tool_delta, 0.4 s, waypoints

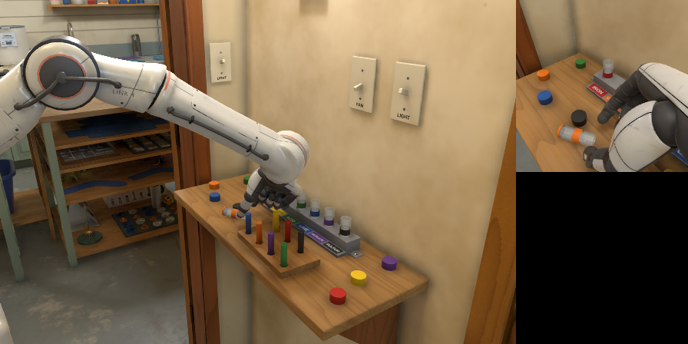R -27 483 984, -48 83 27, 48 0 88, 24, tips 21 34 176, 21 98 178, 9 62 105, -14 57 93, -31 55 85. Camera 528, 0 37 93, 100 1 0

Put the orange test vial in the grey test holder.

R501499531501500499499t500500500i500500500m500500500r500500499l500500500
